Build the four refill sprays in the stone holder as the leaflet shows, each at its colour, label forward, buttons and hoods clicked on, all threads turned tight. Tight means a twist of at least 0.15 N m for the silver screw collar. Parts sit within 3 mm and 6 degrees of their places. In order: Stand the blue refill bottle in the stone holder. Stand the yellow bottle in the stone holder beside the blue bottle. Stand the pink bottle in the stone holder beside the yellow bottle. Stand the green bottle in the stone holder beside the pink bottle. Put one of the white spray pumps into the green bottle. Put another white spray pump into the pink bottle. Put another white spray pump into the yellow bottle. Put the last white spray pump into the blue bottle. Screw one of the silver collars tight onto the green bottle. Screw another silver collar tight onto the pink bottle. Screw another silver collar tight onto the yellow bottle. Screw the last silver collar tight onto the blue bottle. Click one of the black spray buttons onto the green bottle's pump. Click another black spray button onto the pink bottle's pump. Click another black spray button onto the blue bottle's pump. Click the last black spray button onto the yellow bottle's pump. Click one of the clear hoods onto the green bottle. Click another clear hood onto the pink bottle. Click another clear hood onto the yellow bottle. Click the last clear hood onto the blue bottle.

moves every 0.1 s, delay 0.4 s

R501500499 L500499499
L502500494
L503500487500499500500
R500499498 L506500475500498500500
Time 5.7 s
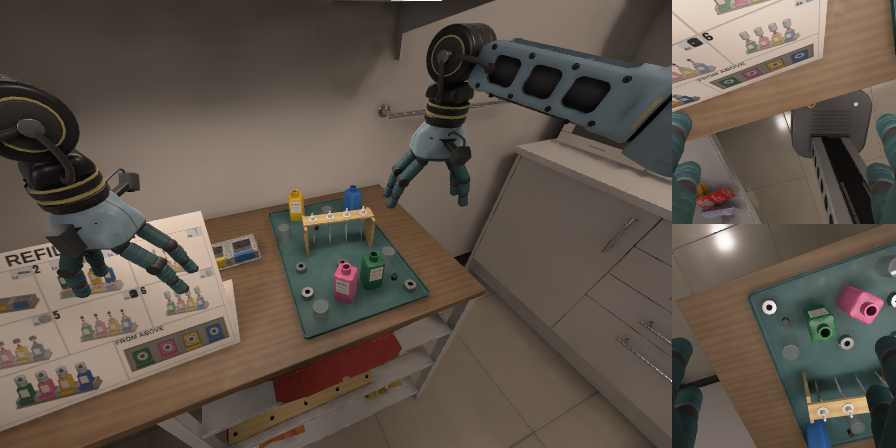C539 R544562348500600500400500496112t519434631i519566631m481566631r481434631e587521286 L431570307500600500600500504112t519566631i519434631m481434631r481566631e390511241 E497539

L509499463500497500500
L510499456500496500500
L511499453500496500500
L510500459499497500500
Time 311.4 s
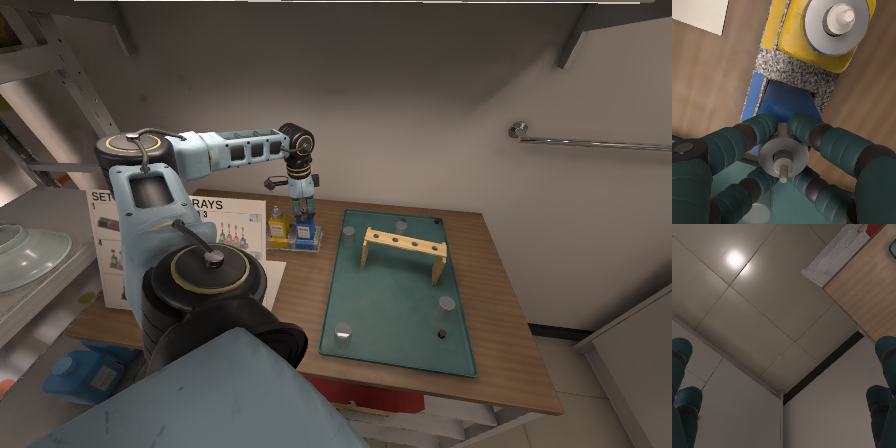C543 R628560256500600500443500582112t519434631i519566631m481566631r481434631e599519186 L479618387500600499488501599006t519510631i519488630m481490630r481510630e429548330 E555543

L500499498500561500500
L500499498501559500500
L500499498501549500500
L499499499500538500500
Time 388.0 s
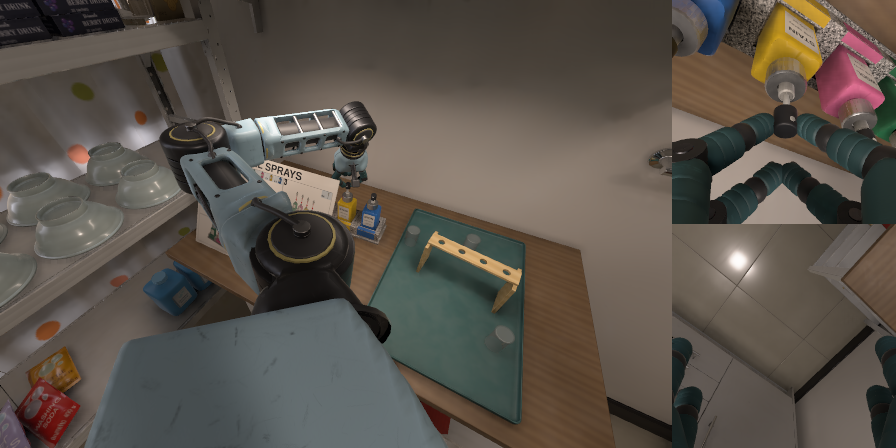C544 R630559206500600500479500598112t519434631i519566631m481566631r481434631e577518152 L511605402496590543400500491010t519514630i519487631m481494630r481504630e448550337 E577545

L500502499t500487494i500521489m500520489r500480488
L500504499i500522489r500479488
L500506499m500520489
L499506499
L499506499e500504501
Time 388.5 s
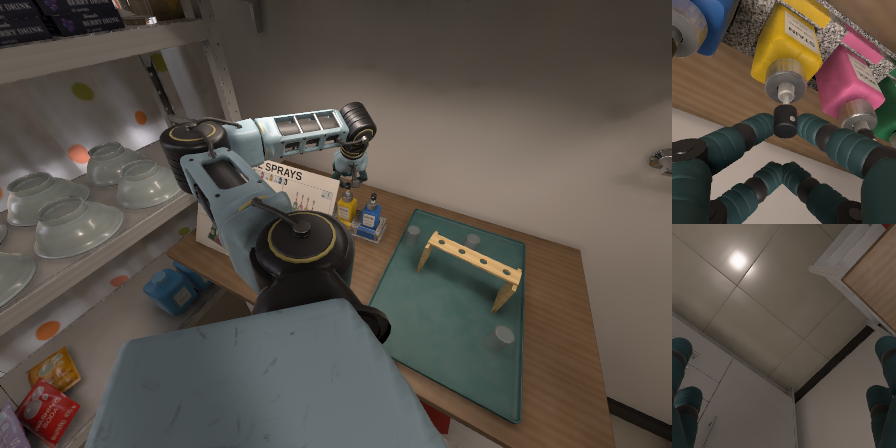C544 R630559206500600500479500598112t519434631i519566631m481566631r481434631e577518153 L511605402496590543400500491010t519514630i519488631m481494630r481504630e448550337 E577545

L499506499
L499506499
L499505498
hold
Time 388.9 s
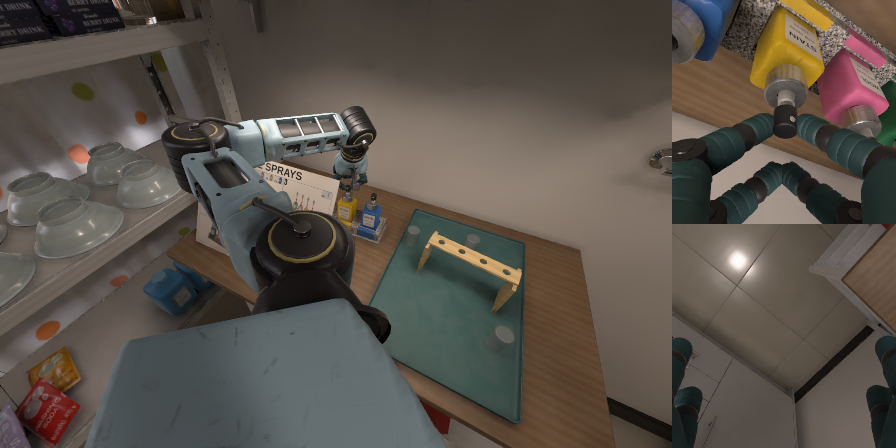C544 R630559206500600500479500598112t519434631i519566631m481566631r481434631e577518153 L511607402496590543400500491010t519514630i519488631m481494630r481504630e449550337 E577545

hold
hold
L499500500
hold
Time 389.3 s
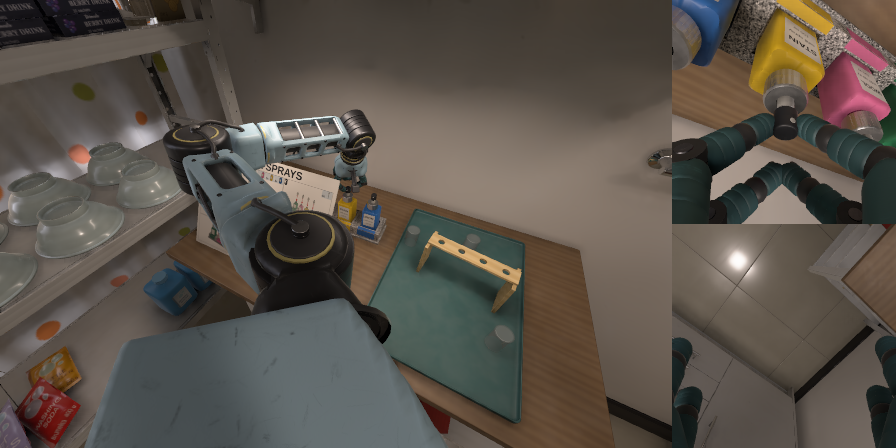C544 R630559206500600500479500598112t519434631i519566631m481566631r481434631e577519153 L511608402496590543400500491010t518514630i519488630m481494630r481504630e449551338 E577545

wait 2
L499499499
hold
Lr500480488
Lm500519489r500481488
Lt500487495
Lt500493498i500511496m500509495r500491495
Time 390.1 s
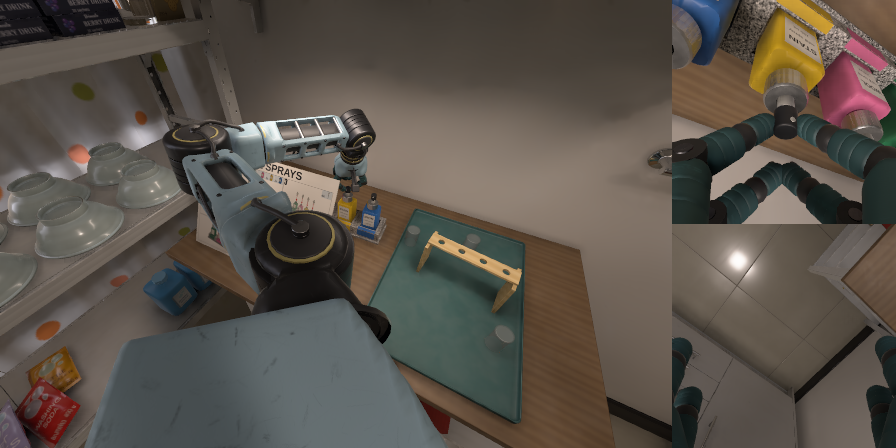C544 R630559206500600500479500598112t519434631i519566631m481566631r481434631e577518153 L511608402496590543400500491010t519514630i519488630m481494630r481504630e449551337 E577545

Lt500500499i500501500m500497500r500503500
Lt500502500i500498500m500495500r500505500
Lt500504500i500496500m500493500r500507500
Lt500507501i500493500m500487501r500515501
Lt500509501i500492500m500488501r500514501
Lt500504501i500495500
Lt500499500
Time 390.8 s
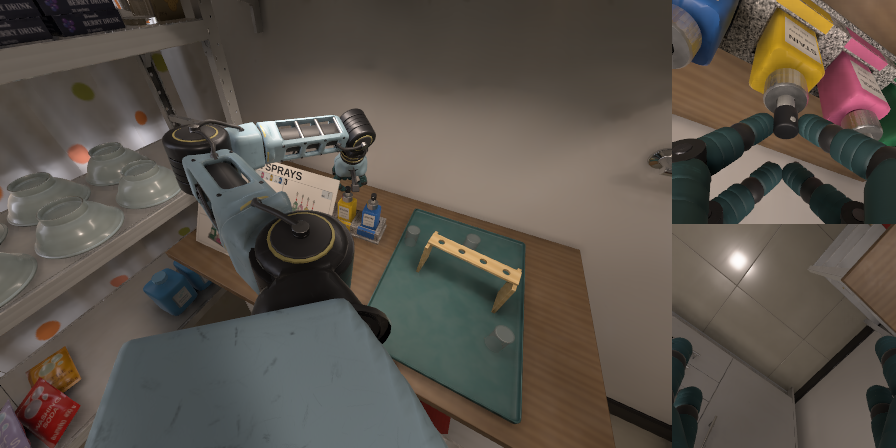C544 R630559206500600500479500598112t519434631i519566631m481566631r481434631e577518153 L511608402496590543400500491014t519516630i519486631m481491630r481507630e449551337 E577545

L499494499
L500486499t500498500
L498473500498501501500
L494459503496504502500m500501500
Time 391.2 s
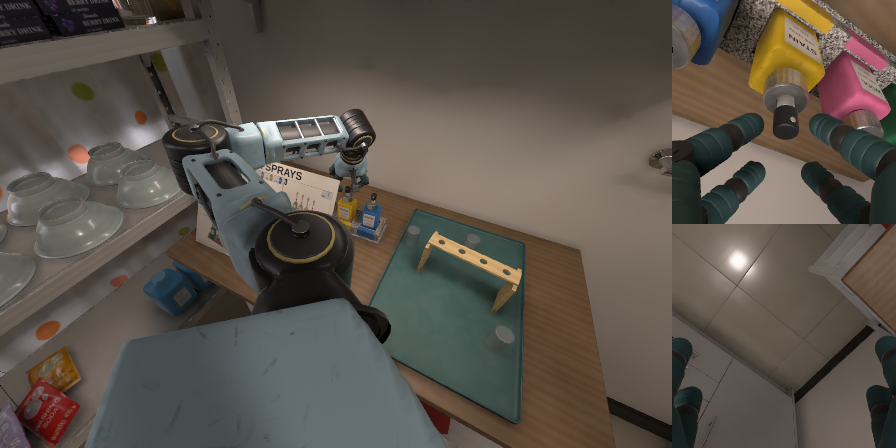C544 R630559206500600500479500598112t519434631i519566631m481566631r481434631e577518153 L511608402496590543400500491027t519523631i519479631m481478631r481521631e449551337 E577545

L484460509488512504500r500499500
L472475517479522505500e511500509
L465496522472528505500e519502514
L464515523472530503500
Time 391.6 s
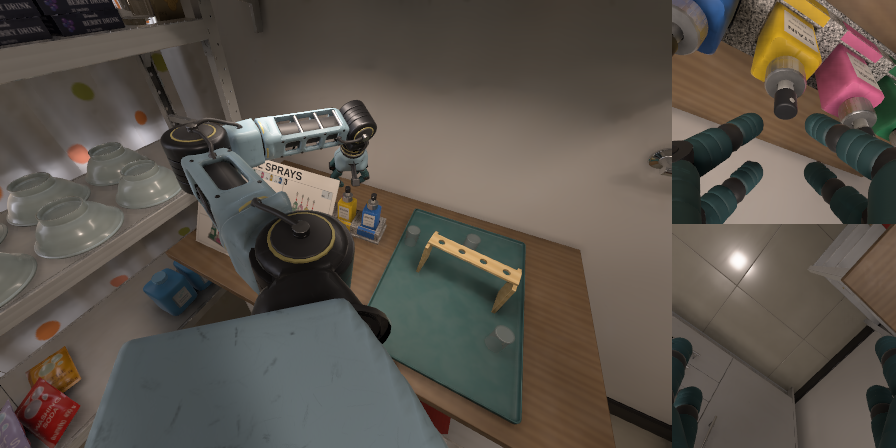C544 R630559206500600500479500598112t519434631i519566631m481566631r481434631e577518152 L510602402496591542400499492025t519521631i519479631m481478631r481522631e449550337 E577545

L470524518477525501500
L479525511485517500500
L488521505492509500500
L494519501
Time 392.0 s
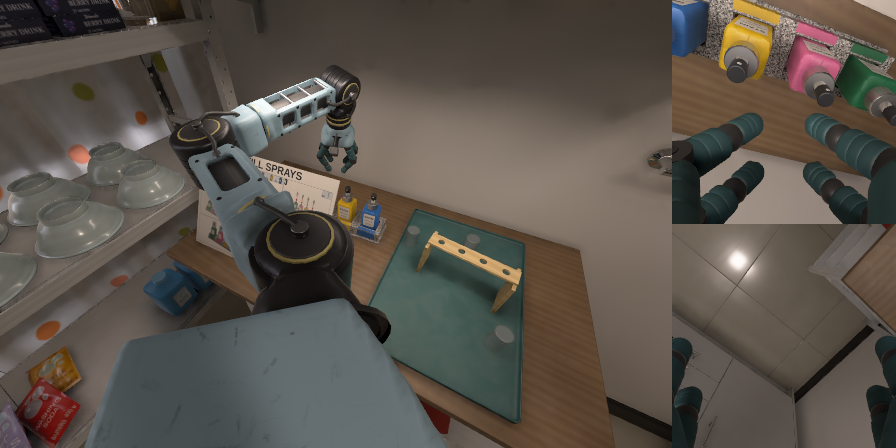C544 R630559206500600500479500598112t519434631i519566631m481566631r481434631e577518153 L502596408498598518402495518025t519521631i519479631m481479631r481521631e452550340 E577545

L497517499500501501500
L499517499
L499513499
hold
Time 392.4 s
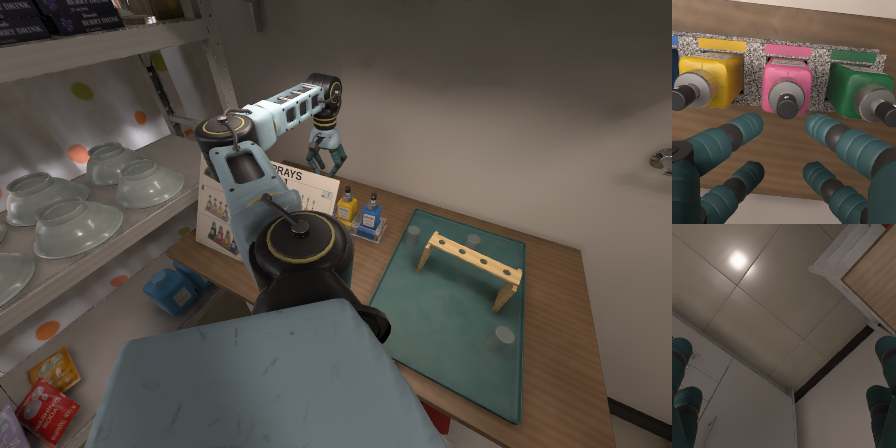C544 R630559206500600500479500598112t519434631i519566631m481566631r481434631e577518152 L495604412500600499407500537025t519521631i519479631m481479631r481521631e458550344 E577545

hold
hold
hold
Lt500496500i500504500m500505500r500495500
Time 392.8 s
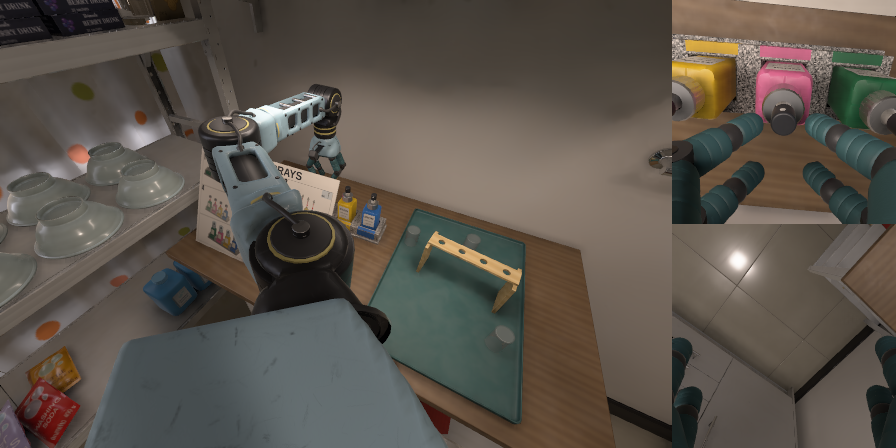C544 R630559206500600500479500598112t519434631i519566631m481566631r481434631e577518152 L495610412499600500407499538025t519521631i519479631m481479631r481521631e459551344 E577545

hold
Lt500496500i500504500m500505500r500495500
Lt500496500i500504500m500505500r500495500
Lt500496500i500504500m500505500r500495500
Lt500496500i500504500m500505500r500495500
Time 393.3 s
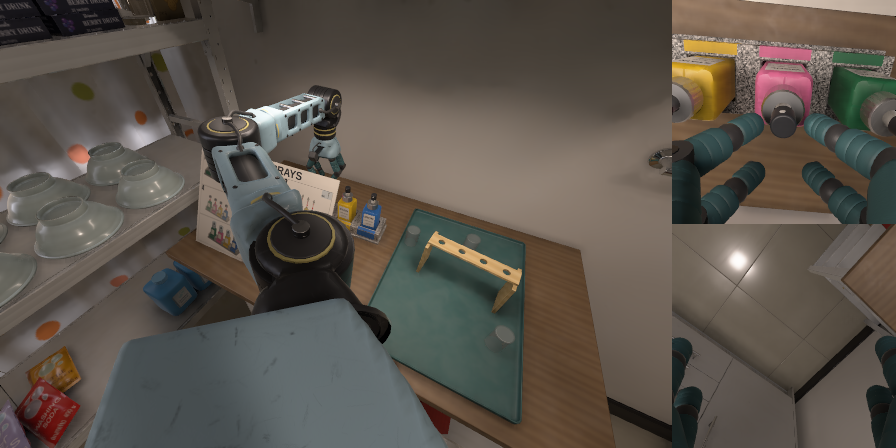C544 R630559206500600500479500598112t519434631i519566631m481566631r481434631e577518152 L495610412499600500407499537022t519519631i519480631m481480631r481519631e459551344 E577545

Lt500495500i500504500m500505500r500495500
Lt500501500i500499500m500505500r500495500
Lt500501500m500505500r500495500
Lm500505500r500495500
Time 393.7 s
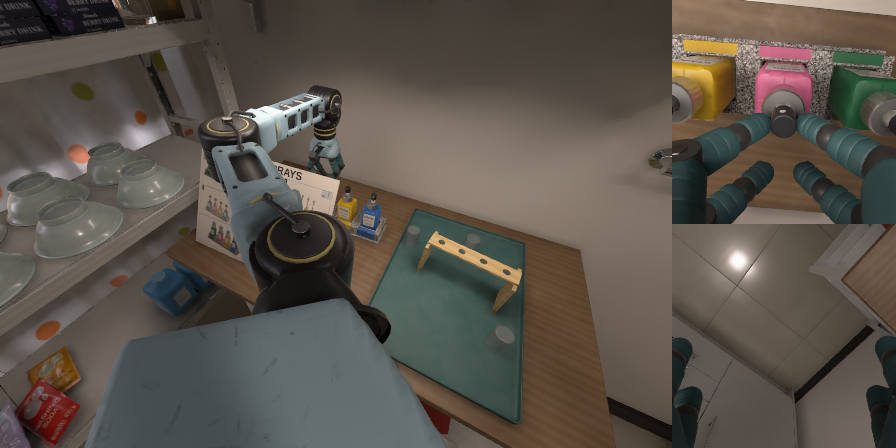C544 R630559206500600500479500598112t519434631i519566631m481566631r481434631e577518152 L495610412499600500407499537014t519514631i519484631m481486631r481514631e459551344 E577545

Lt500499500i500501500r500497500
Lt500493497i500510496m500508496r500492496
Lt500487495i500519492m500516491r500484491
Lt500486494i500521491m500518490r500482490
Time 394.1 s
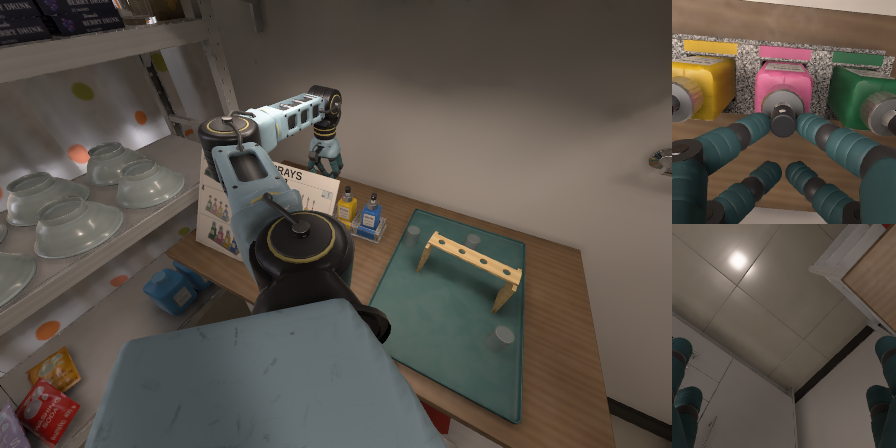C544 R630559206500600500479500598112t519434631i519566631m481566631r481434631e577518152 L495610412499600500407499537015t519515631i519484631m481491631r481508631e459551344 E577545

L500499498500503500500
L501499498500507500500m500517490
L501499498500510500500i500520491r500483490
L501499498500512500500m500518490r500482490
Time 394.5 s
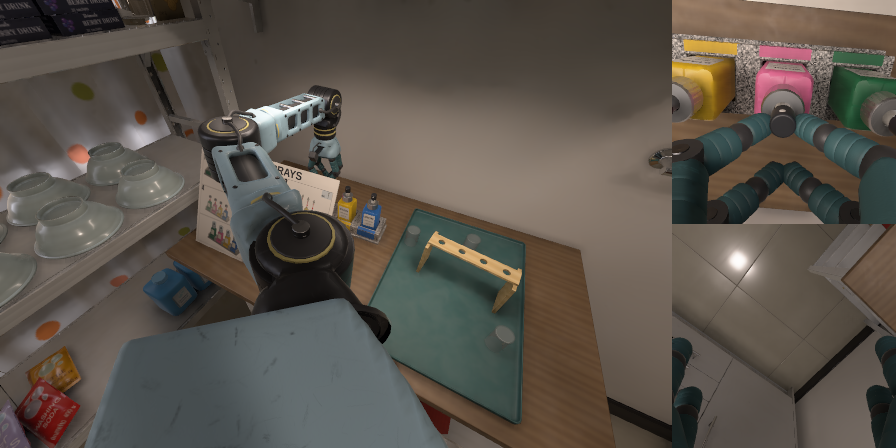C544 R630559206500600500479500598112t519434631i519566631m481566631r481434631e577518152 L495610412499600500407499537010t519512630i519486630m481494630r481506630e459551344 E577545

L501499498500510500500i500521491
Lt500487494i500521490m500518489r500482489
Lm500519489r500481489
Lt500486494i500522490
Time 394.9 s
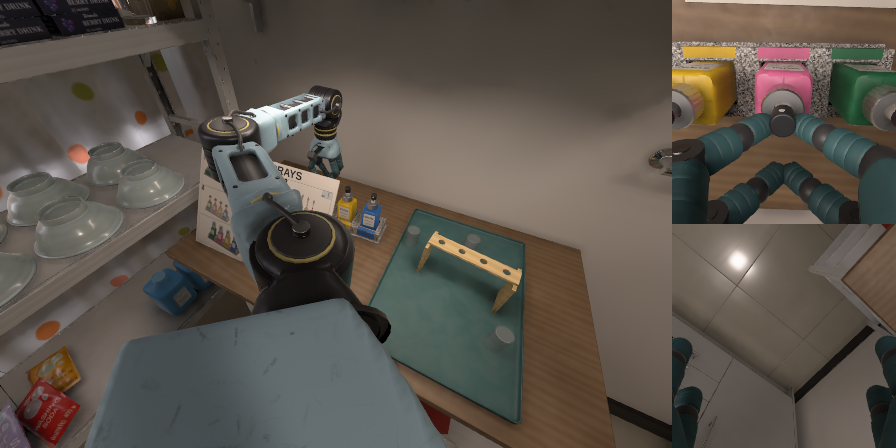C544 R630559206500600500479500598112t519434631i519566631m481566631r481434631e577518152 L495610412499600500412499547009t519512630i519486630m481495630r481505630e459550344 E577545

hold
hold
Lt500493497i500511495m500510495r500490495
Lt500501500i500500499m500499500r500501500
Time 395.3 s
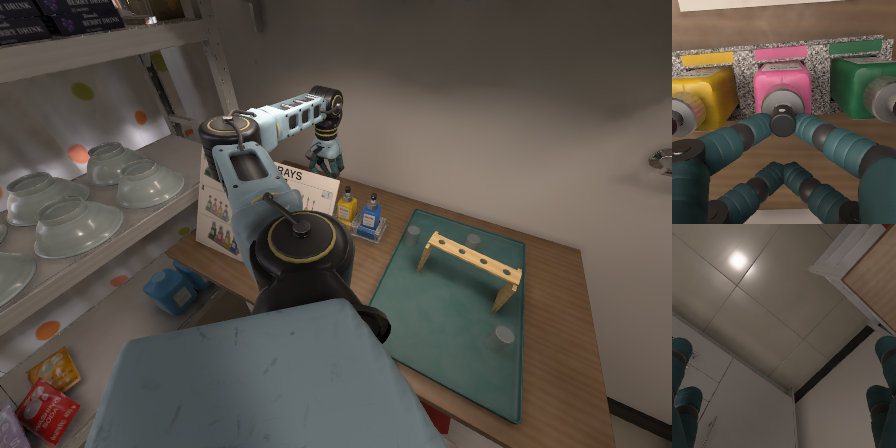C544 R630559206500600500479500598112t519434631i519566631m481566631r481434631e577518152 L495610412499600500414499551010t519512630i519486631m481494630r481506630e459550344 E577545

Lt500502500i500498500m500498500r500502500
Lt500504500i500496500m500496500r500504500
Lt500510500i500490500m500486500r500514500
Lt500515500i500486500m500483500r500517500
Lt500510500i500491500m500485500r500515500
Lt500504500i500496500m500490500r500510500
hold
Li500501500
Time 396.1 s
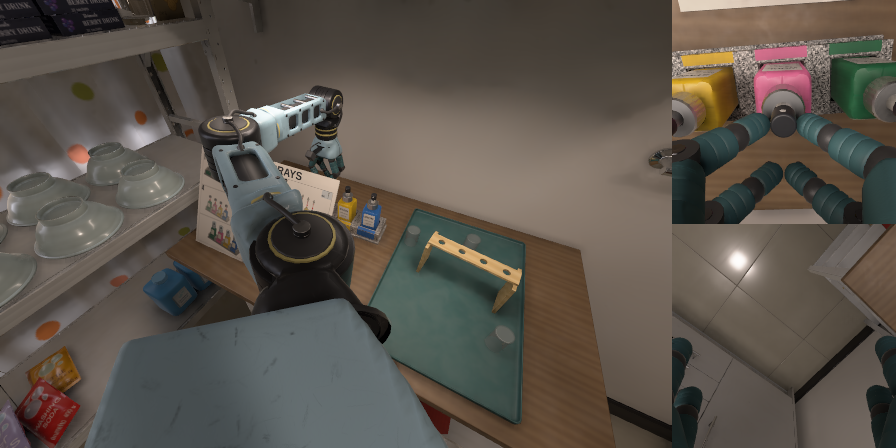C544 R630559206500600500479500598112t519434631i519566631m481566631r481434631e577518152 L495610412499600500414499551018t519517630i519482631m481490630r481510630e459550344 E577545

L499494499
L499485499e499502500
L502473497500503500500
L508460494500507500500
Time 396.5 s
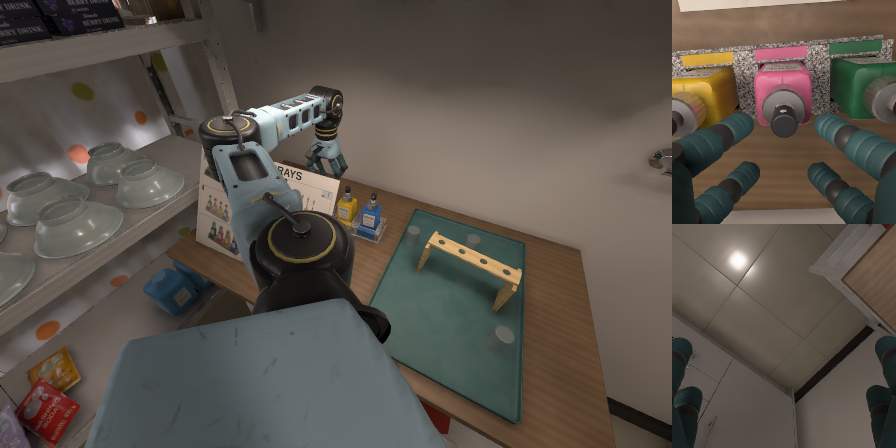C544 R630559206500600500479500598112t519434631i519566631m481566631r481434631e577518152 L495610412499600500414499551037t519526631i519473631m481475631r481525631e459550344 E577545

L520459487500515500500
L536466479500525500500
L548480472500533500500
L554493469500537500500
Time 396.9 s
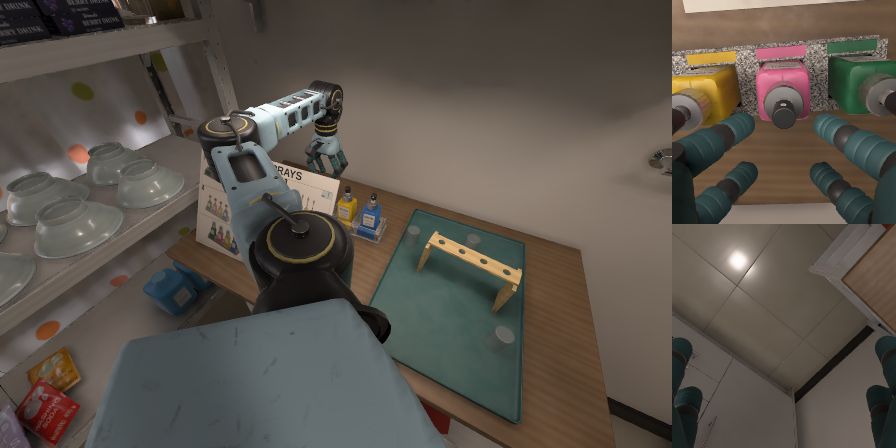C544 R630559206500600500479500598112t519434631i519566631m481566631r481434631e577518152 L496606411499600500414499552036t519526631i519474631m481474631r481526631e459550344 E577545

L556504468499539499500e514504508
L557509467499540499500
L557511467499540499500
L556512467500540500500
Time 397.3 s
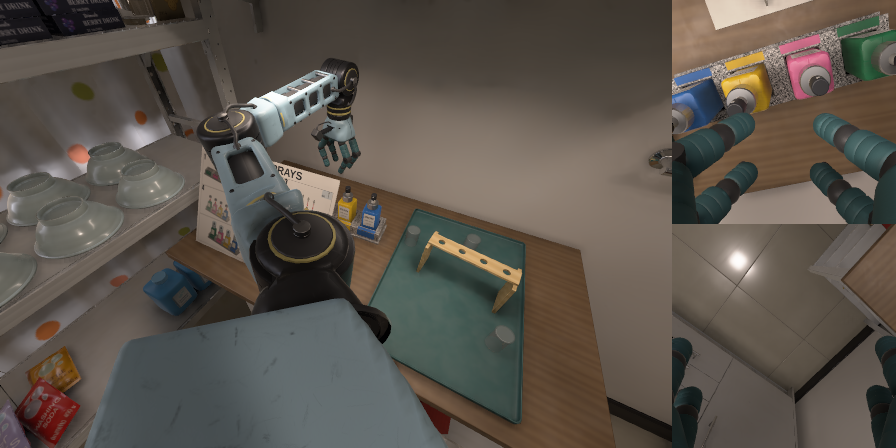C544 R630559206500600500479500598112t519434631i519566631m481566631r481434631e577518153 L508594405499600501434499575036t519526631i519474631m481474631r481526631e461549345 E577545

L556513467500540499500
L556515467499539499500
L553518469499537499500
L548523472500533499500
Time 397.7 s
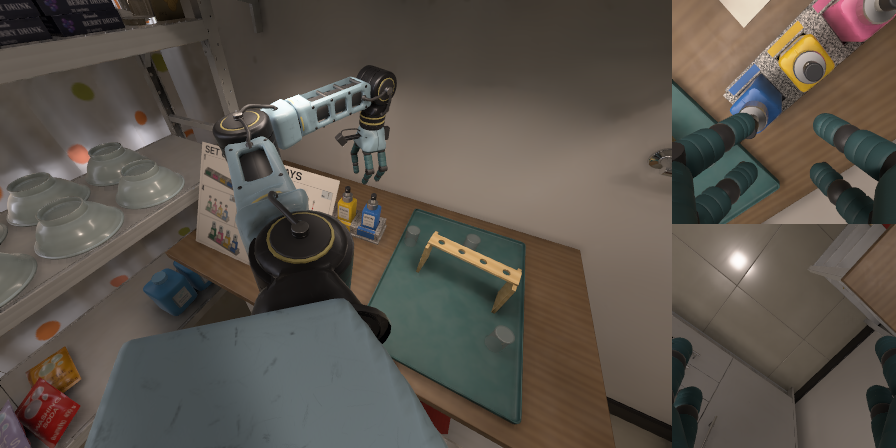C544 R630559206500600500479500598112t519434631i519566631m481566631r481434631e577518152 L526597395500600500470500595036t519526631i519474631m481474631r481526631e466550348 E577545

L540527477500528499500
L530530482500522499500
L521533487500515499500
L513535491500510499500
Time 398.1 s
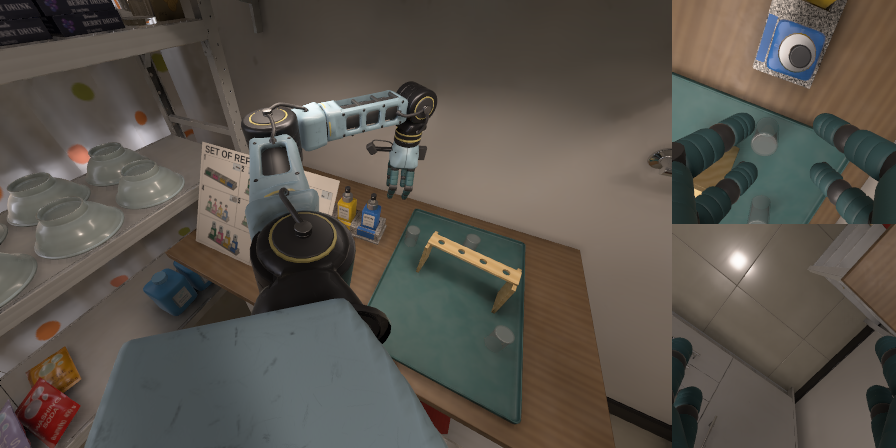C544 R630559206500600500479500598112t519434631i519566631m481566631r481434631e577518152 L545602384499600500516500599036t519526631i519474631m481474631r481526631e476550351 E577545

L507534494500506499500
L503530496
L500521498
L499511499
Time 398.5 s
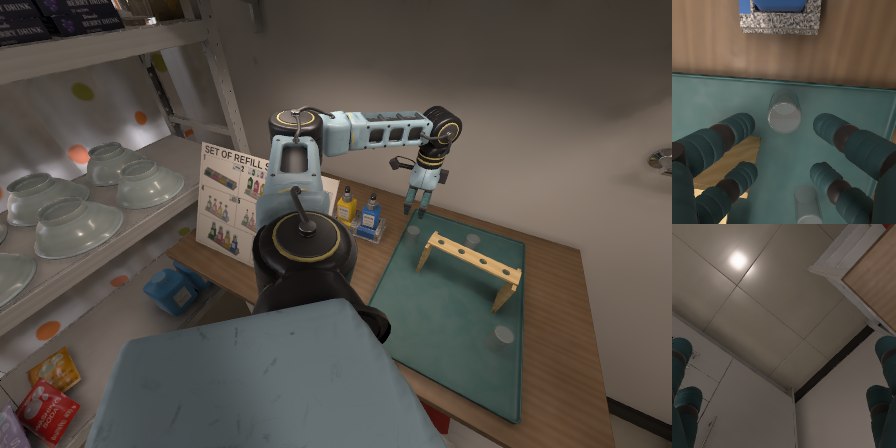C544 R630559206500600500479500598112t519434631i519566631m481566631r481434631e576518152 L557613378500600500544500590036t519526631i519474631m481474631r481526631e485551353 E577545

hold
L499500499
hold
hold
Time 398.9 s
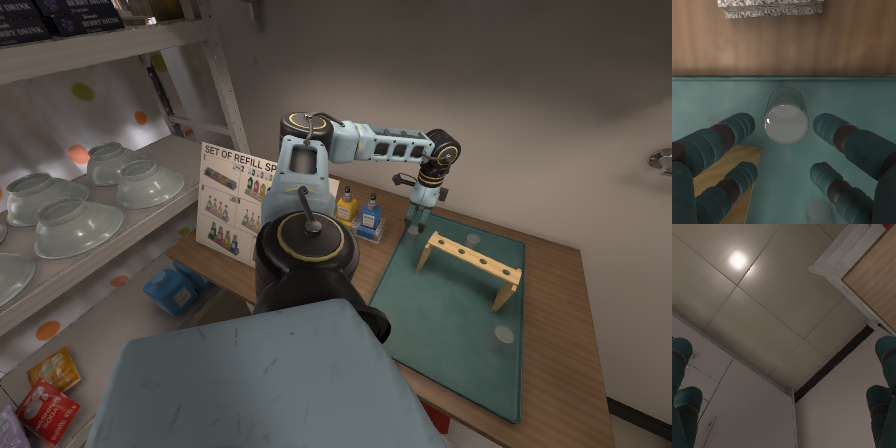C544 R630559206500600500479500598112t519434631i519566631m481566631r481434631e576518152 L559624376500600499549501587036t519526631i519474631m481474631r481526631e488553353 E577545

L499506500
L498513501
L498518501
L498519500501500500500
L499518499
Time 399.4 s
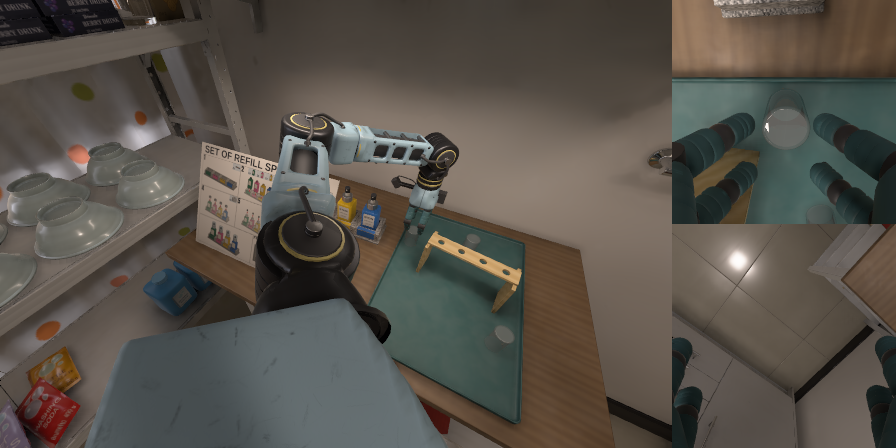C544 R630559206500600500479500598112t519434631i519566631m481566631r481434631e577518152 L559625377500600500549500587036t519526631i519474631m481474631r481526631e488553353 E577545

L499516499
L499510499
L499505499
hold
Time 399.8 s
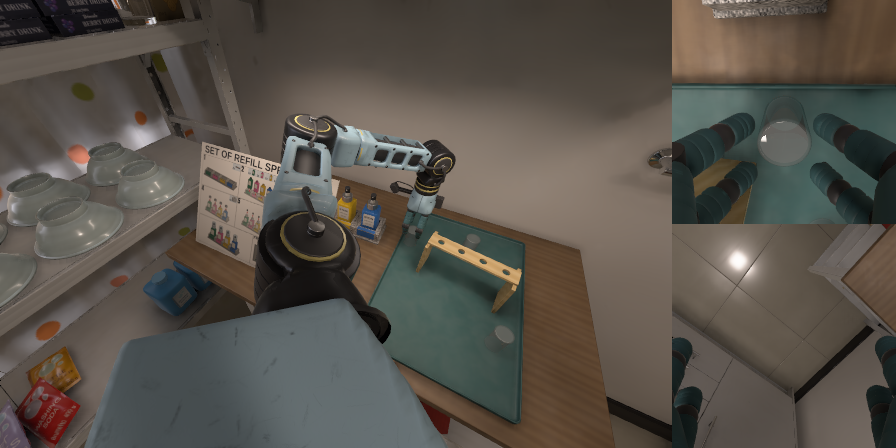C544 R630559206500600500479500598112t519434631i519566631m481566631r481434631e577518152 L559631377500600500549500587036t519526631i519474631m481474631r481526631e489554353 E577545

hold
hold
Lt500496500i500505500m500504500r500496500
hold
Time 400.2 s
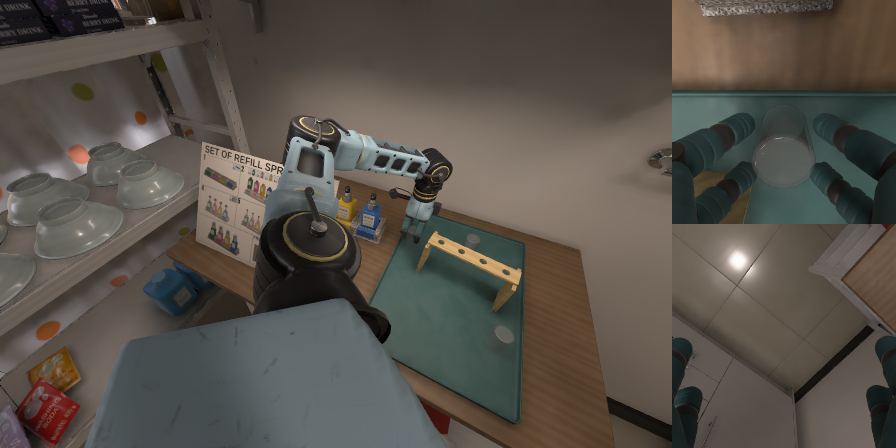C544 R630559206500600500479500598112t519434631i519566631m481566631r481434631e576518152 L559635377500600500549500587036t519526631i519474631m481474631r481526631e490555353 E577545

hold
Lt500496500i500504500m500504500r500496500
Lt500496500i500504500m500504500r500496500
Li500504500
Lt500496500i500504500m500504500r500496500
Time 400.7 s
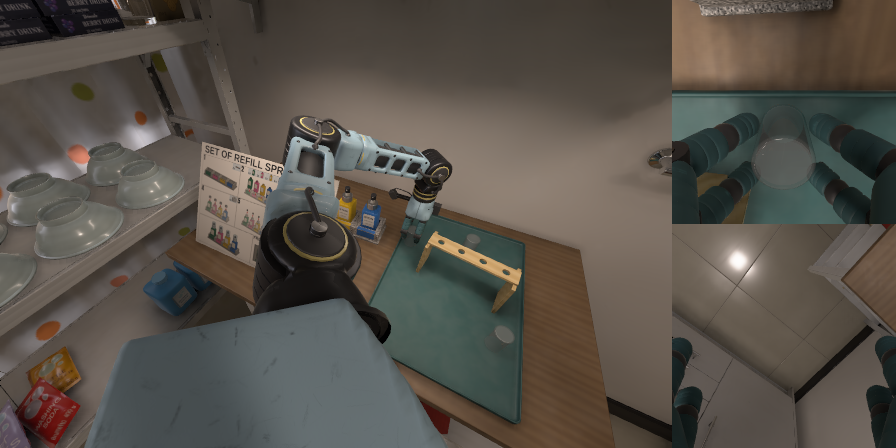C544 R630559206500600500479500598112t519434631i519566631m481566631r481434631e577518152 L559635377500600500549500587029t519523631i519478631m481477631r481523631e490555353 E577545

Lt500496500i500504500
Lt500501500i500501500m500500501r500500501
Lt500497499i500507498m500506498r500494498
Lt500493497i500513495m500513495r500488495
Lt500490496i500516493m500516493r500484493
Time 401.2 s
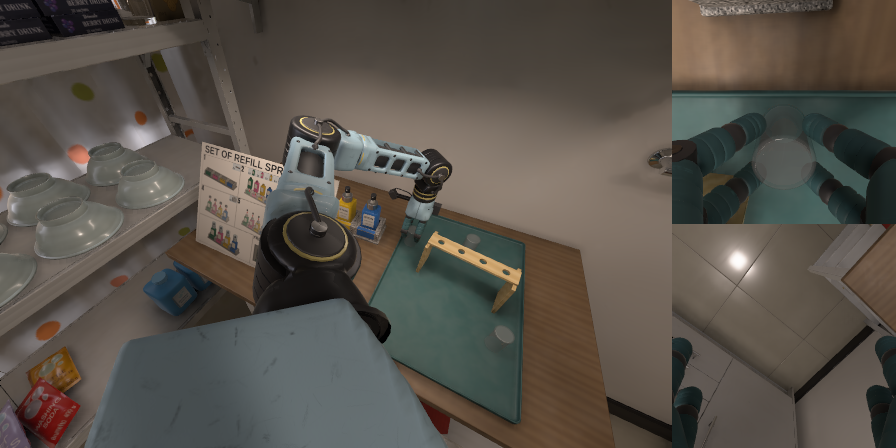C544 R630559206500600500479500598112t519434631i519566631m481566631r481434631e577518152 L559635377500600500549500587021t519519631i519481631m481480631r481520631e490555353 E577545

L499497499i500514494m500514494r500485494
L499489499m500513495
L499478500
L497463505t499493498
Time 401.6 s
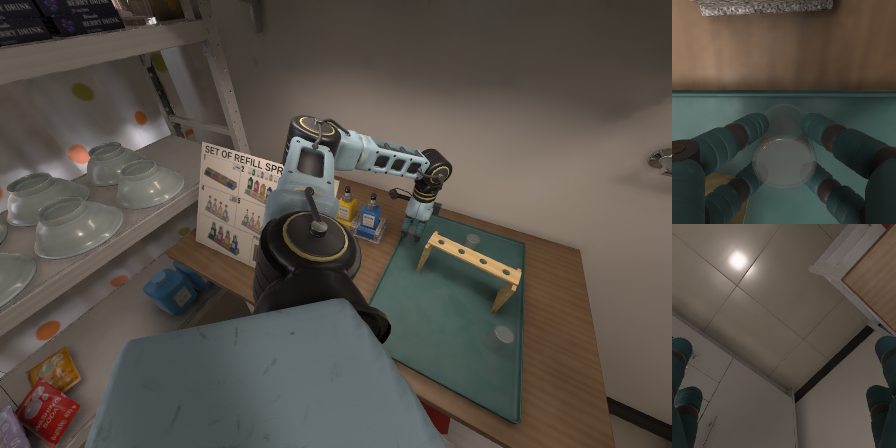C544 R630559206500600500479500598112t519434631i519566631m481566631r481434631e577518152 L559635377500600500549500587017t519517630i519484631m481483630r481518630e490555353 E577545

L494452513
L487451526
L481456538
L474465548
